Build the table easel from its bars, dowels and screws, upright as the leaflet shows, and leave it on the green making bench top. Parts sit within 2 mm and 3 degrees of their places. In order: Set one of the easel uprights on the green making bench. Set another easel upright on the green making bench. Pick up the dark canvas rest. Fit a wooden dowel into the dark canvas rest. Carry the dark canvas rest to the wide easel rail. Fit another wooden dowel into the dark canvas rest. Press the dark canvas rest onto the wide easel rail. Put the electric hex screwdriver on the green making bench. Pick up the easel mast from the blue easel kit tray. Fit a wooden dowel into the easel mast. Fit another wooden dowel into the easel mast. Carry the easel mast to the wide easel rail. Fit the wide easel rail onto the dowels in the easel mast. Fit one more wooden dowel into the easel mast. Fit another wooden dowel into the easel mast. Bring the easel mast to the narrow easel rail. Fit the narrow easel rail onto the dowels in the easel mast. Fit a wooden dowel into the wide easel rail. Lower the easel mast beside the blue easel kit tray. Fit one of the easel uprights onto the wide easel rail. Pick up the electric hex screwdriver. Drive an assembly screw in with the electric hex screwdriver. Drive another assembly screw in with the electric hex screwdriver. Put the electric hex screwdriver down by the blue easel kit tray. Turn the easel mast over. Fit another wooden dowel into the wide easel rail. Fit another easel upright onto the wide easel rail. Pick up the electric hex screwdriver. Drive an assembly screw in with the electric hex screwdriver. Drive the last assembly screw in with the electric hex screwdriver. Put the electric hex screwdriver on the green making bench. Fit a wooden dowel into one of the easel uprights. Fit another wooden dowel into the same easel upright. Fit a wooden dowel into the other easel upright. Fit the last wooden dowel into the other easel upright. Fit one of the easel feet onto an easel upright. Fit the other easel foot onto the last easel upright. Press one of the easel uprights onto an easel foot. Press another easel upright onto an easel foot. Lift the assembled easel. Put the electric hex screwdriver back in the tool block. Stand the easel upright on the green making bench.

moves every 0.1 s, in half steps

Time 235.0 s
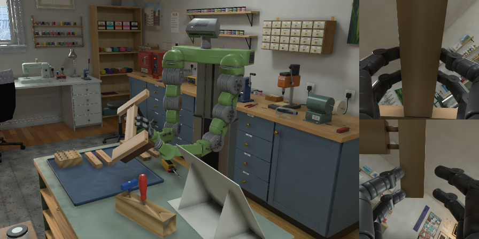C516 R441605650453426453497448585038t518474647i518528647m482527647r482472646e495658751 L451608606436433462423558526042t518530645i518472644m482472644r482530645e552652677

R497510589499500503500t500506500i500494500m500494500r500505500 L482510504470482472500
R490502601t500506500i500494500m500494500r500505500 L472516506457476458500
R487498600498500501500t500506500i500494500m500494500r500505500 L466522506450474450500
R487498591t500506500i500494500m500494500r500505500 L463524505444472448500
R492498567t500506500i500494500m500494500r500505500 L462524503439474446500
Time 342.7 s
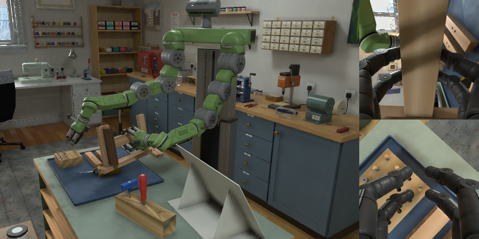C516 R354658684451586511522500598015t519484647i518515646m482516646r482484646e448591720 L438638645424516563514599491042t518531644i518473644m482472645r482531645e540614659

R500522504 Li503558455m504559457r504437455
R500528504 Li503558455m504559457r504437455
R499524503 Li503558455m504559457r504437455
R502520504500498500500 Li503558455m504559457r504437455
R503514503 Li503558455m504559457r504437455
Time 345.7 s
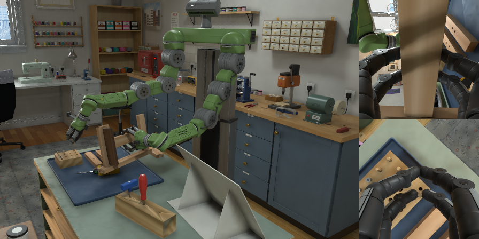C516 R354653683451587510521500598000t519495646i518507646m482511646r482490646e449589720 L438638645424516563514599491042t518531644i518473644m482473644r482531645e540614659

R539422459498498496500t500502499i500497499 Li504558455m504559456r504437455
R547420449498498496500 Li504558455m504559456r504437454
R554420444497498497500 Li504558455m504559456r504437454
R555422441496498495500 Li504558455m504559456r504437454
R555424441498496495500 Li504558455m504559456r504437454
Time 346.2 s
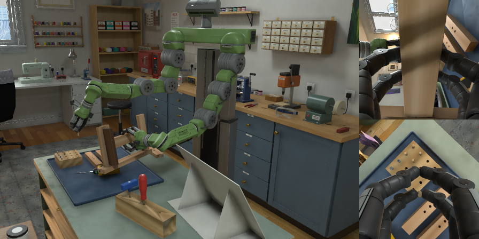C516 R366633670453588507519503598000t519495646i518508646m482511646r482490646e454583716 L438638645424516563514599491042t518531644i518473644m482473644r482531645e540614659

R556424438498496495500 Li504558455m504559456r504437454
R560428437496498495500 Li504558455m504559456r504437454
R561432434496498495500 Li504558455m504559456r504437454
R562438433496496495500 Li504558455m504559456r504437454
R564440431496496495500 Li504558455m504559456r504437454
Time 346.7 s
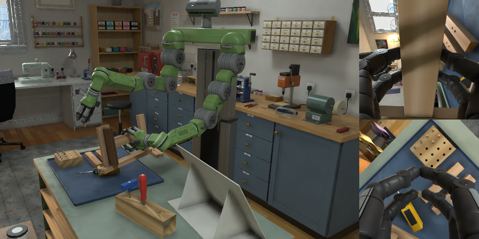C516 R381615652456590502516505599000t519495646i518508646m482511646r482490646e458573709 L438638645424516563514599491042t518531644i518473644m482473644r482531645e540614659

R565448430496496495500 Li504558456m504559456r504437455
R566456427496496495500e510484454 Li504558456m504559456r504437455e497496499
R570462426496496495500e511488451 Li504558456m504559456r504437455
R572468425493496494500 Li504558456m504559456r504437455
R567474429493496494500t500503499i500496498 Li504558456m504559456r504437455
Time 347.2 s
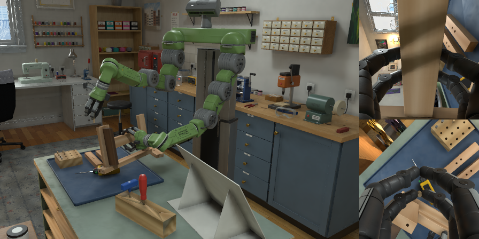C516 R398604632460592497513509599000t519495646i518508646m482511646r482490646e463568698 L438638645424516563514599491042t518531644i518473644m482473644r482531645e540614659

R562478433496496495500 Li504558456m504559456r504437455
R549484448497498497500 Li504558456m504559456r504437455
R534490468497498497500 Li504558456m504559456r504437455
R517494488497498499500i500497499 Lt500452476i504558456m504559456r504437455
R506496499t500502499 Li504558456m504559456r504437455
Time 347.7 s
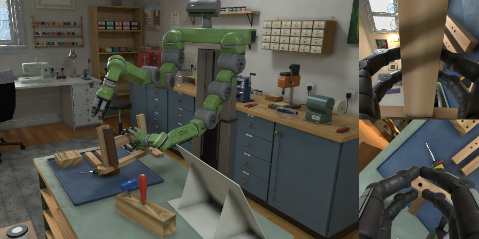C516 R409601619463593494511511599000t519495646i518508646m482511646r482490646e466563691 L438638644424516563514599491042t518531644i518473644m482473644r482531645e540614659

Li504558456m504559456r504437455
Li504558456m504558456r504437455
Li504558456m504558456r504437455
Lt500452475i504558456m504558456r504437454
R502498505 Li504558456m504558456r504437454
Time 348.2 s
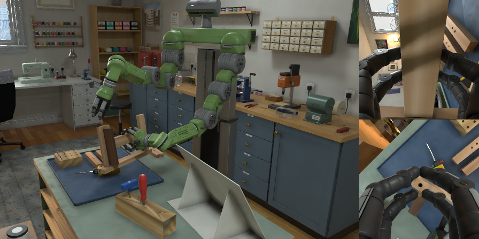C516 R409601619463593494511511599000t519495646i518508646m482511646r482490646e466563691 L438638645424516563514599491042t518531644i518473644m482473644r482531645e540614659

Li504558456m504558456r504437454
R502498505 Li504558456m504558456r504437454
Li504558456m504558456r504437454
Li504558456m504558456r504437454
Rt500503499i500496499 Li504558456m504558456r504437454
R502500504 Li504558456m504558456r504437454
R499506503501500497500i500496498 Li504558456m504558456r504437454
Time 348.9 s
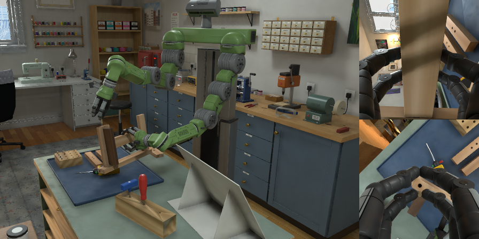C516 R409601620463593494511511599000t519495646i518508646m482511646r482490646e466563691 L438638645424516563514599491042t517531644i518473644m482473644r482531645e540614659

R496512502503500497500i500496498 Li504558456m504558456r504437454
R494512501503498497500e486504484 Li504558456m504558456r504437454e496494495
R494510501503498497500e487506486 Li504558456m504558456r504437454
Li504558456m504558456r504437454
Li504558456m504558456r504437454
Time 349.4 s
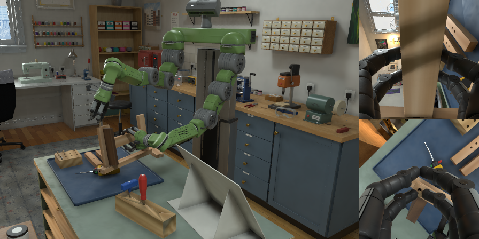C516 R407605619466594496510508599000t519495646i518508646m482511646r482490646e463564689 L438638645424516563514599491042t517531644i518473644m482473644r482531645e540614659

Li504558456m504558456r504437454
Li504558456m504558456r504437454
Rt500502498 Li504558456m504558456r504437454
R503498503 Li504558456m504558456r504437454
Rt500502499i500497499 Li504558456m504558456r504437454
R501498502 Li504558456m504558456r504437454
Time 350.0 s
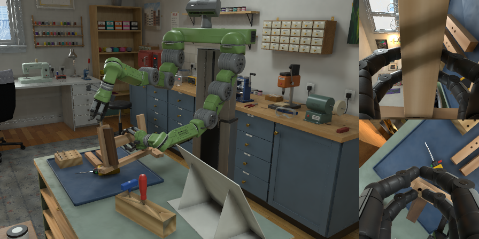C516 R407605619466594496510508599000t519494646i518507646m482511646r482490646e463564689 L438638645424516563514599491042t517531644i518473644m482473644r482531645e540614659

R499500503501500502500 Lt501452476i504558457m504558456r504437455
R500502504 Li504558457m504558456r504437455
R502504504 Li504558456m504558456r504437454
R503506503500500500500 Li504558456m504558456r504437454
R505508502 Li504558456m504558456r504437454
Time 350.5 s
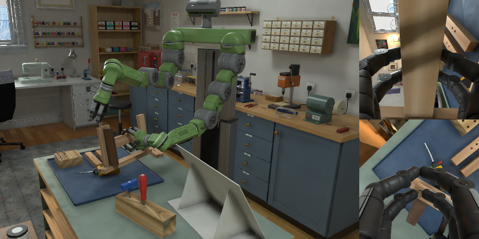C516 R406606619465594496510508599000t519495646i518508646m482511646r482490646e463565689 L438638645424516563514599491042t518531644i518473644m482473644r482531645e540614659

R505506502 Li504558456m504558456r504437454
Li504558456m504558456r504437454
Lt500451475i504558457m504558456r504437454
Li504558457m504558457r504437454
Li504558457m504558457r504437454
Li504558457m504558456r504437454
Rr500504498 Li504558457m504558456r504437454
Rt500498500i500501499m500500499r500500499 Li504558457m504558456r504437454
Rt500492500i500506500m500504500r500496500 Li504558457m504558456r504437454
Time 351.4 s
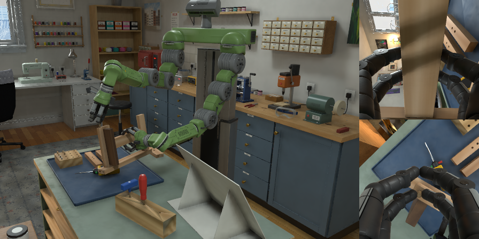C516 R406607619465594496510508599000t519493646i518508646m482511646r482489646e463565689 L438638645424516563514599492042t517531644i518473644m482473644r482531645e540614659

Rt500490501i500508501m500506501r500495501 Li504558457m504558456r504437454
Ri500507501r500495501 Li504558457m504558456r504437454
Rt500496500 Li504558457m504558456r504437454
Rm500501500 Li504558457m504558456r504437454
Li504558457m504558456r504437454
Li504558457m504558456r504437454
Li504558457m504558456r504437454
Li504558457m504558456r504437454
Li504558457m504558456r504437454
Li504558457m504558456r504437454
Li504558457m504558456r504437454
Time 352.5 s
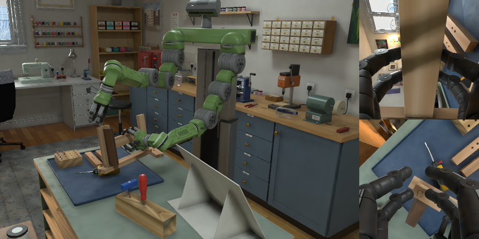C516 R406607619465594496510508599016t519484646i518516647m482516647r482484647e463565689 L438638645424516563514599491042t517532644i518473644m482473644r482531645e540614659

R502492504 Li504558457m504558456r504437454
R501480506 Li504558457m504558456r504437453
R499466507 Li504558457m504558456r504437453
R497456512500502500500t500495500i500505500m500505500r500495500 Li504558457m504558456r504437453
R494452520497508499500t500489500i500511500m500511500r500489500 Li504558457m504558456r504437454
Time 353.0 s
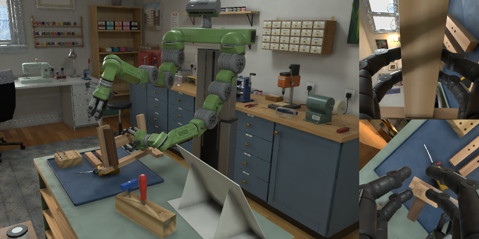C516 R405600620465594497511508599021t519481646i518518647m482518647r482481647e463562689 L438638645424516563514599491042t517531644i518473644m482473644r482531645e540614659

R487462536495518498500t500485500i500516500m500516500r500485500 Li504558457m504558456r504437453
R479488562489534496500t500483500i500518500m500518500r500482500 Li504558457m504558456r504437453
R473514584485550496500t500487500i500514500m500514500 Li504558457m504558456r504437453
R471532598484560494500t500493500 Li504558457m504558456r504437453
R472540602482564495500 Li504558457m504558456r504437453
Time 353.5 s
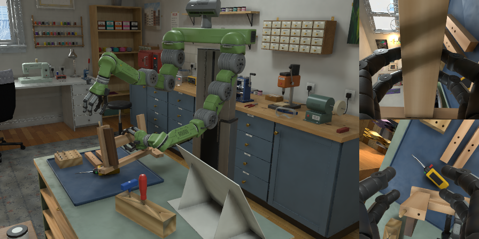C516 R398601639468595498549518585061t519461646i518538647m482538647r482462647e460568699 L438638645424516563514599491042t517531644i518473644m482473644r482531645e540614659

R473544603482568495500 Li504558457m504558456r504437453
R478548604482570495500r500499500 Li504558457m504558456r504437453
R482548604482574495500 Li504558457m504558456r504437453
R487550604482576495500 Li504558457m504558456r504437453
R492552602482580495500 Li504558457m504558456r504437453
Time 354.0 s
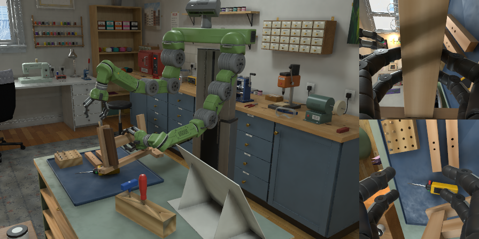C516 R393614666472596501591526533062t519461646i518539647m482539647r482461647e460583715 L438638645424516563514599491042t517531644i518473644m482473644r482531645e540614659

R501554598485582496500 Li504558457m504558456r504437453
R510556594485584496500 Li504558457m504558456r504437453
R521556587484586498500 Li504558458m504558456r504437454
R533556580484586498500 Li504558458m504558456r504437454
R547556571487588499500 Li504558458m504558456r504437454
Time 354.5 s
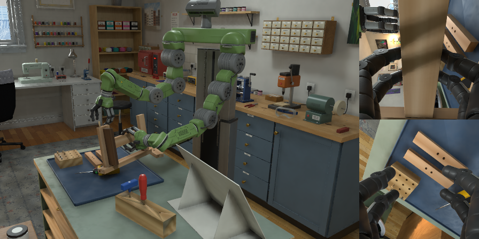C516 R397629689477597505587523456062t519461646i518539647m482539647r482461647e466598728 L438638645424516563514599491042t517532644i518473644m482473644r482531645e540614659

R558556562487588499500 Li504558458m504558456r504437454
R569556553487586501500 Li504558458m504558456r504437454
R580558543487586501500 Li504558458m504558456r504437454
R590558535490586502500 Li504558458m504558456r504437454
R597556527490584502500e564530542 Li504558458m504558456r504437454
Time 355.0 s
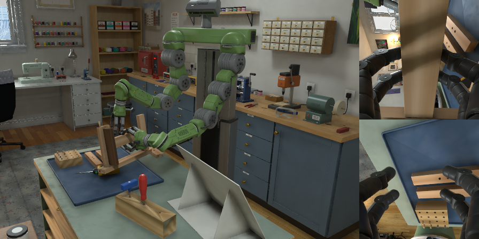C516 R417644701481598510528515405062t519461646i518539647m482539647r482461647e481612740 L438638645424516563514599491042t517532644i518473644m482473644r482531645e540614659

R603552520490580502500e565520548 Li504558458m504558456r504437454
R607550514491576504500e558520547 Li504558458m504558456r504437454e499498498
R607548510493574503500e551520547 Li504558458m504558456r504437454
R606546504493570503500 Li504558458m504558456r504437454
R607546501493568505500e532514547 Li504558458m504558456r504437454
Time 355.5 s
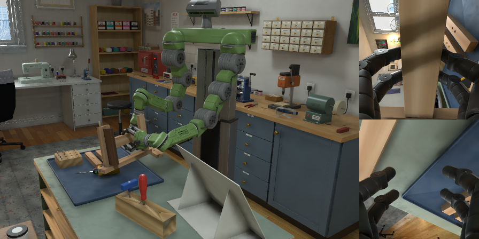C516 R444657703484598514461507408062t519461646i518539647m482539647r482461647e497617753 L438638645424516563514599491042t517532644i518473644m482473644r482531645e540614659

R608544498493566505500 Li504558458m504558456r503437453
R608544498493564505500 Li504558458m504558456r503437453
R602540499495560504500 Li504558458m504558456r503437454
R586534497495550504500 Li504558458m504558456r503437454
R562522497496536502500 Li504558458m504558456r503437453
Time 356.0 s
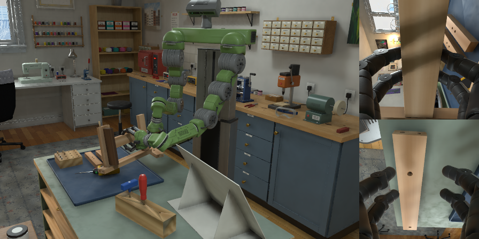C516 R469667703487598517420500440062t519461646i518539647m482539647r482461647e499622764 L438638645424516563514599491042t517532644i518473644m482473644r482531645e540614659

R537512499498520501500 Li504558458m504558456r503437453
R518504501 Li504558458m504558456r503437453
R507502501499502498500 Li504558458m504558456r503437453
Li504558458m504558456r503437453
Li504558458m504558456r503437453
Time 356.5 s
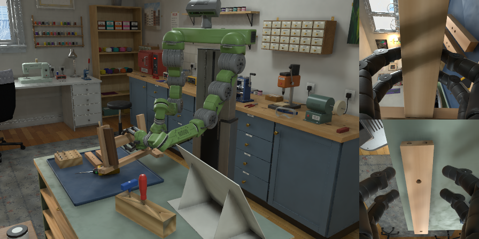C516 R472668702488598517416500445062t519461646i518539647m482539647r482461647e499623765 L438638645424516563514599491042t517531644i518473644m482473644r482531645e540614659

Li504558458m504558456r503437453
Li504558458m504558456r503437453
Li504558458m503558456r503437453
R500500500 Li504558458m503558455r503437453
Li504558458m503558455r503437453
R503498501 Li504558458m503558455r503437453
Li504558458m503558456r503437453
Li504558458m503558455r503437453
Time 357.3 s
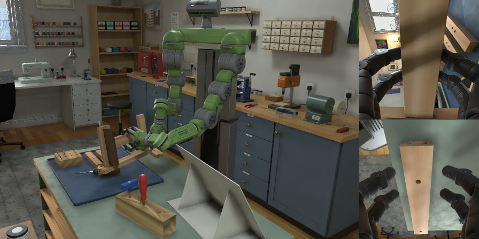C516 R472668702488598517417500445062t519461646i518539647m482539647r482461647e499623765 L438638645424516563514599491042t517532644i518473644m482473644r482531645e540614659

R503504503 Li504558458m503558455r503437453
R503508503 Li504558458m503558455r503437453
R505516502 Li504558458m503558455r503437453
R504524500 Li504558458m503558455r503437453
R504530500 Li504558458m503558455r503437453
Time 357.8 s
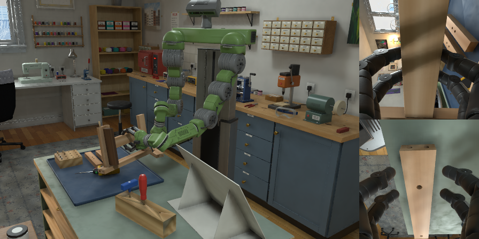C516 R472673702488598518416500445062t519461646i518539647m482539647r482461647e499624765 L438638645424516563514599491042t517532644i518473644m482473644r482531645e540614659

R503530503 Li504558458m503558455r503437453
R503528503 Li504558458m503558455r503437453
R503524501 Li504558458m503558455r503437453
R503518501 Li504558458m503558455r503437453
R501510502 Li504558458m503558455r503437453
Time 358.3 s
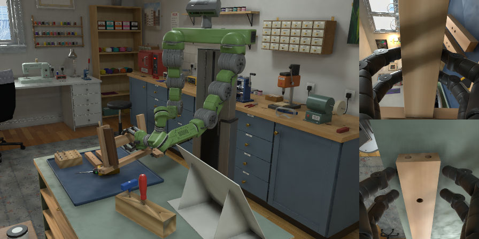C516 R473680702488598518417500445062t519461646i518539647m482539647r482461647e499626766 L438638645424516563514599491042t517532644i518473644m482473644r482531645e540614659

Li504558458m503558455r503437453
Li504558459m503558456r503437453
R503498503 Li504558459m503558456r503437453
R503500503500498500500t500505500i500495500m500495500r500505500 Li504558459m503558456r503437453
Li504558458m503558455r503437453
Rt500505500i500495500m500495500r500505500 Li504558458m503558455r503437453
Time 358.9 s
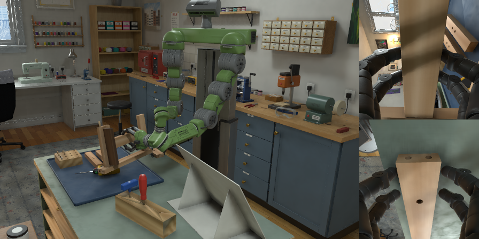C516 R473680702488598517417500444056t519465647i518537647m482536647r482464647e499626766 L438638645424516563514599491042t517532644i518473644m482473644r482531645e540614659

Rt500505500i500495500m500495500r500505500 Lt501451476i504558459m503558456r503437453
Rt500505500i500495500m500495500r500506500 Li504558459m503558456r503437453
Rt500505500i500495500m500495500r500506500 Li504558459m503558456r503437453
Rt500499500i500495500m500499500r500501500 Lt500451475i504558459m503557456r503437453
Rt500507498i500489497m500489497r500511497 Li504558459m503557456r503437453
Rt500528490i500461485m500460484r500539483 Li504558459m503557456r503437453
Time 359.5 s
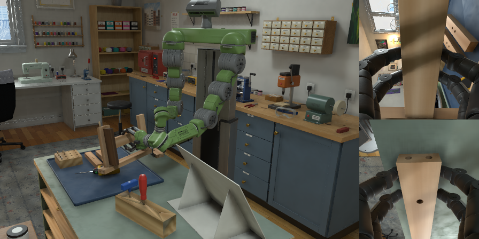C516 R473680703488598517417500444046t519470646i518531646m482531646r482470647e499626766 L438638645424516563514599491042t518532644i518473644m482473644r482532645e540614659

Rt500545476i500442463m500441462r500558461 Li504558459m503557456r503437453
Rt500549469i500438452m500437451r500563450 Li504558459m503557456r503437453
Rt500548470i500438453m500437452r500562451 Li504558459m503557456r503437453
Rr500561452 Li504558459m503557456r503437453
Rt500547471r500561453 Li504558459m503557456r503437453
Li504558459m503557456r503437453
R503494501 Li504558459m503557456r503437453
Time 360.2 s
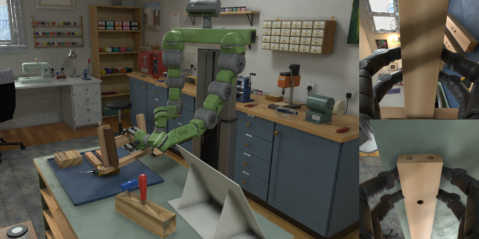C516 R473680703488598517417500444042t519472645i518531646m482530646r482472645e499626766 L438638645424516563514599491042t518532644i518473644m482473644r482532645e540614659

R503486501 Li504558459m503557456r503437453
R503474501 Li504558459m503557456r503437453
R503460501 Li504558459m503557456r503437453
R498452505501498502500 Li504558459m504557456r503437453
R491448510501488502500t499546473m500437452 Li504558459m504557456r503437453
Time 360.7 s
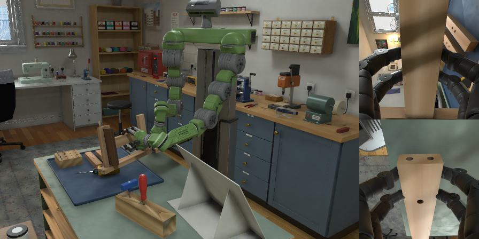C516 R472671703488598516418500443042t519472644i518531645m482530646r482472646e499624766 L438638645424516563514599491042t518532644i518473644m482473644r482532645e540614659

R477456521500474500500 Li504558459m504557456r503437453
R457472536501454502500 Li504558459m504557456r503437453
R444486546503440503500 Li504558459m504557456r503437453
R441494550503434503500 Li504558459m504557456r503437453
R448498545502440504500 Li504558459m504557456r503437453
